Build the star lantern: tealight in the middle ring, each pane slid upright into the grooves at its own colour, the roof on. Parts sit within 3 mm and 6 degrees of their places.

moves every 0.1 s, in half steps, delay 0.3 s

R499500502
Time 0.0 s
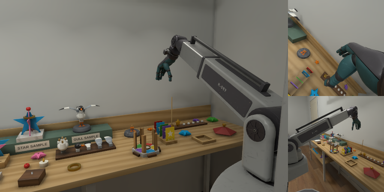C509 R529518534500600500442500582093t515490622i521603619m504605623r487605619l472601598e554480492

hold
Ri501500500r500493502l500498501
Ri502500500m501500500r500464501l501481507
Rm502500500r501442485l504457503
Rm502500500r503438464l509439482
Ri501500500r504460461l509450468
Rr503483471l507473470
Rr501495487l503492483
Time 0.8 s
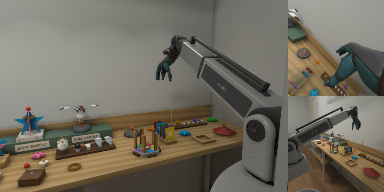C509 R529518534500600500442500582093t515490622i523603619m505605623r487572621l473583605e554480492

hold
Rr500499497 B498503500
Rl501500498 B492510500
B484519500
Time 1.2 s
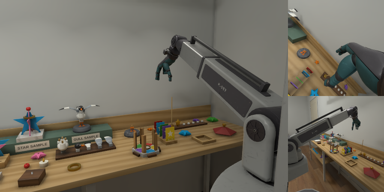C509 R528518534500600500442500582093t515490622i524603619m506605623r491532581l481533574e554480492

B477527500
Rl501500500 B472533500
B469538500
B466541500
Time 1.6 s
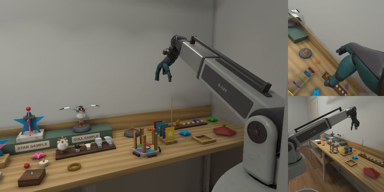C509 R527518530500600500442500582093t515490622i524603619m506605623r491531578l481532571e552480487

B466540500
B468538500
B473533501
B478527500
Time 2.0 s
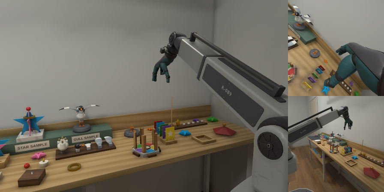C509 R522518509500600500442500582093t515490622i524603619m506605623r491531578l482532571e547480467

B485519500
B492509500
hold
hold
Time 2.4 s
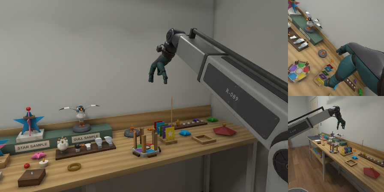C509 R517517490500600500442500582093t515490622i524603619m506605623r491531578l482532571e542480448

hold
hold
R479508494500496500500t500503500i500498501m500498500
R456518486501492498500t500506500i500495502m500494500
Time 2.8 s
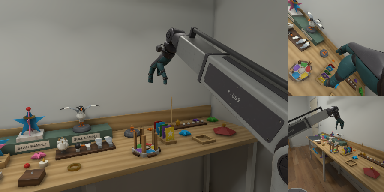C509 R516518488500600500442500582093t515490622i524603619m506605623r491531578l482532571e542480446

R432528477502488496500t500509500i500492502m500491500
R417536471503484499500t500510500i500491503m500489500
R407540469503482499500t500511500i500490502m500489500
R405540468502482496500t500511500m500489500
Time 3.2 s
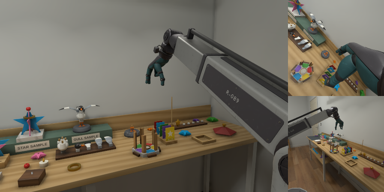C509 R512520486500600500440500580093t515493622i524601620m506603623r491531578l482532571e538481444

R406540466503482497500t500511500i500492501m500489500
R406542466503482499500t500509500i500492501m500489500
R406540466503482499500t500506500i500493500m500495500
R405540468503480499500t500505500m500495500
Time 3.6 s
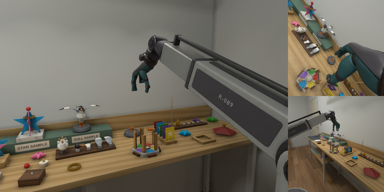C509 R492528479503600502430500571070t515505622i524590623m506590623r491531578l482532571e523488440

R406542466503480499500t500504500
R406544466503482499500t500499500i500496500
R408542467503482499500t500500499
R410542468503482499500t500499499i500498500m500499499
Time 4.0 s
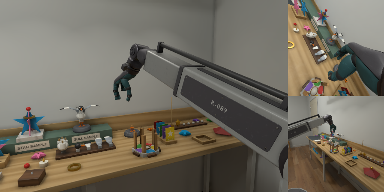C509 R469538470504600506419500559050t515515622i524582623m506580623r491531578l482532571e502498434

R411542470502484501500t500508499i500495500m500495499r500499497l501500498
R410546468502482501500t500501500i500499500m501500500r500500499l501500500
R408546467504482500500t500503500i500497500m500498500
R410544468504482500500t500498501i500502500m500503501
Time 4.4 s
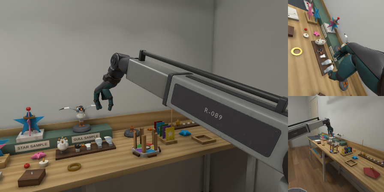C509 R451546463505600508413501549048t515516622i524578623m506578623r491531578l482532571e489503430

R410546468503482499500l500500501
R411548468502482501500m500502500
R413550469504482502500t500499500
R413550469504484502500
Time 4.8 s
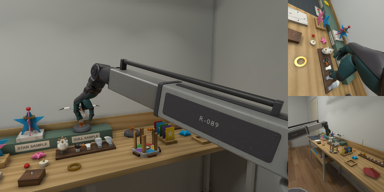C509 R427558455505599512406501535043t515518622i524576623m506577623r491531578l482532570e468514425

R413554469502484501500
R417554471502484501500
R424558474504484502500
R438558477502486501500
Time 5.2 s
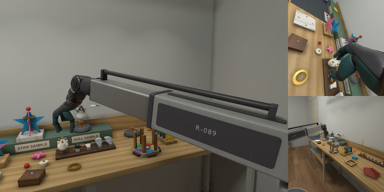C509 R410568449504599515403500524046t515517622i524578623m506578623r491531578l481532570e455521422

R460548486502492501500
R479536494502496501500
R492518499
R500506500
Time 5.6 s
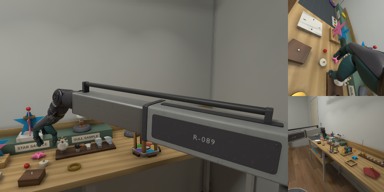C509 R393580443503599517401500513046t515517622i524578623m506578623r491531578l481532570e441532420

hold
hold
hold
hold
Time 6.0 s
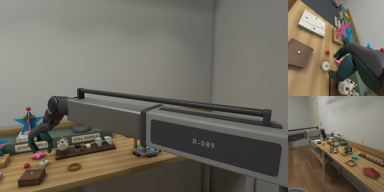C509 R390585441502598518401500511046t515517622i524578623m506578623r491531578l481532570e438537419

hold
R501498503
R503498503
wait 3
R499518502
R498536499t500502500i500498500m500499500
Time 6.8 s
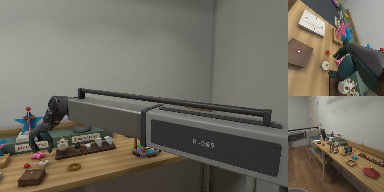C509 R390585442502598518401500511046t515517622i524578623m506578623r491531578l481532570e438537419

R498546499t500505500i500495500m500495500
R500546500t500509500i500492500m500492500
R501542503t500510500i500495500m500490500
R501530503t500504500i500495500m500495500
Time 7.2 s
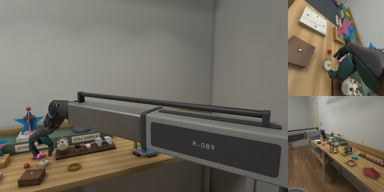C509 R390590441502598518401500511045t515518622i524577623m506577623r491531578l481532570e438540419

R502516501t500503500i500496500m500496500
R502508501t500504499i500497500m500499500
Rt501511497i499497500m500496499r500499497l501500498
Rt501514496i499495499m500494498r500499496l502499496
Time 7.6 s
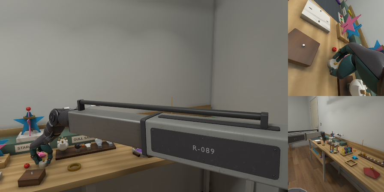C509 R390598442502598518401500511031t515524622i524570623m506569623r491531578l481532570e438548419

Rt502514496i499494499m500492498r500499496
Rt502514496i499493498r500499496l502499496
Rt502515496i499492499m500491498r500499496l502500496
Rt501516495m500491497r500499496l502500496
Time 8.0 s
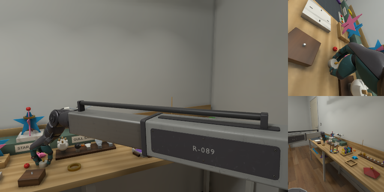C509 R390599442502598518401500511029t515526622i524569623m506569623r492530575l482531567e438549419

Rt501518495i499491499m500490497r500499496l501500496
Rt501517495i499492498m500491497r500499496l501500496
R502496501t501515496i499493498m500492497r500499496l500500497
R502478501t501513497i499494499r500499496l500500497
R503456503t501513496r500500496
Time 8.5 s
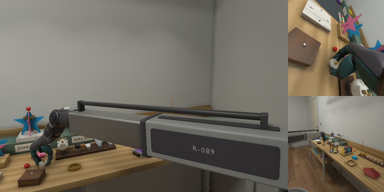C509 R390599442502598518401500511028t515526622i524569623m506569623r492529571l483531561e438549419

R513436505498502499500t501515496i499493499r500500496
R529422509498504499500
R552424515500508500500i499494499r500500497l501500500
R573434523500512500500t501514496
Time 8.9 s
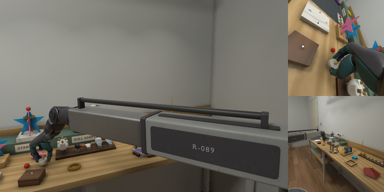C509 R390594442502598518401500511029t515525622i524569623m506569623r492528567l483531558e438544419

R585448526500512500500
R590458528500514500500t501516495i499493498r500501498
R592466529500514500500t502517495m499491497
R596472530498514499500t502518495i499492499
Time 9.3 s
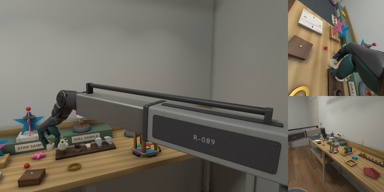C509 R401578445503598517401500517029t515525622i524569623m506569623r492528565l483531557e447531420

R596476528498514499500t502521493i499490498m499489496
R596480528501516498500t502524492i499488498m500487496
R599484532501516498500t502522493i499489498m500488496
R599486532500516500500t502521493i499490498m500489496
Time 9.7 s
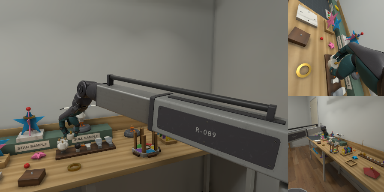C509 R421570451504599516404500527028t515526622i523569623m506569623r492529564l483531557e466524422

R597488531500514500500t501519494i499491498
R598492529499514497500t501518494m500490496
R597494531499516497500t501517495i499492499m500491497
R599496532501516498500t501514496i499493499m500492497
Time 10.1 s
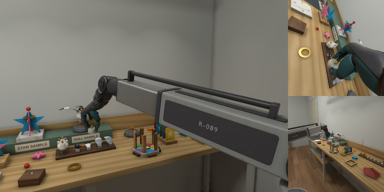C509 R443567457506599516408499539028t516526622i524569623m506568623r492529564l483531557e484521424

R599498532501516498500t501517495i499492499m500491497
R600498530500516500500i499492498
R600502530500516500500t501516495
R597506531501514498500t501515495
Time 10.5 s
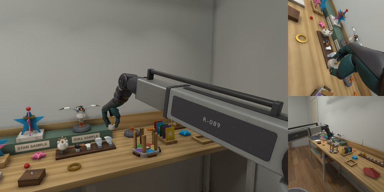C509 R465565463508599515413500549028t515526622i524569623m506569623r492529564l483531557e501520426

R589510530499514497500t501514496i499493499m500492497
R580512526499514497500t501519494i498491499m500490497
R560516518501510498500t502522493i498490498m500488496
R537516511t501519494i499492498m500490496
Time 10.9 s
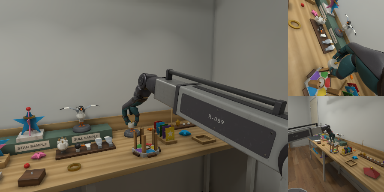C509 R487566470509599514419499558028t515526622i524569623m506569623r492529564l483531557e519521428

R515510506500502500500t501514496i499494498m500492497
R505504504t501513497i499494499m499493498
Rt501515496m499492498
R499500502501500498500t501518495i499492499m499490497
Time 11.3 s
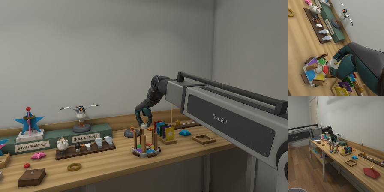C509 R500569473511599513423500564028t515526622i524569623m507568623r492529564l483531557e529523429

hold
Rt501516495
Rt501514496i499493499m500491497
Rm500492497
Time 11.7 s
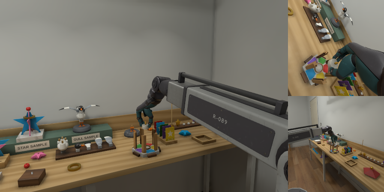C509 R501569474511598513424500565028t515526622i524569623m506569623r492529564l483531557e529524430

Rt501513496
Rt500512497i499494499
R500502500m500493498
hold
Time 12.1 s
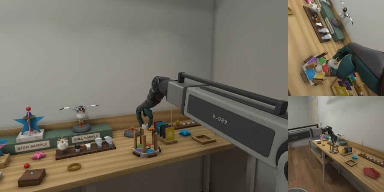C509 R501569474511598513424500565028t515526622i524569623m506569623r492529564l483531557e529524430

R499502502
hold
hold
Rt501512497i500495499
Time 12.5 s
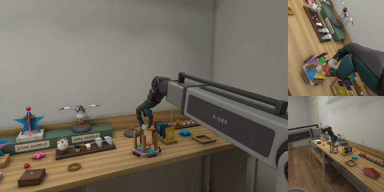C509 R501569474511598513424500565029t515525622i524569623m506569623r492529564l483531557e529524429

R499510502
R501530503
R503548503
R503562503t501513496i499494499m500492497
R501568503t501514496
